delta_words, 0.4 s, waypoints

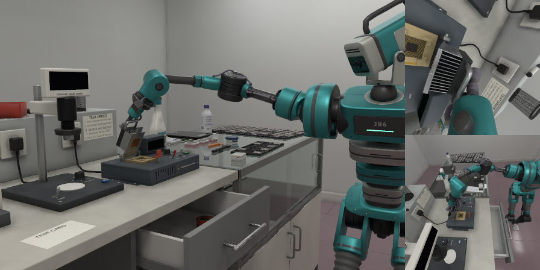R -258 154 1232, -62 78 3, -76 -59 -26, 40. Camera 458, 0 14 99, 100 0 0

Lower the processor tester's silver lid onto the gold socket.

R right 34 down 6 near 20 tipaway 0
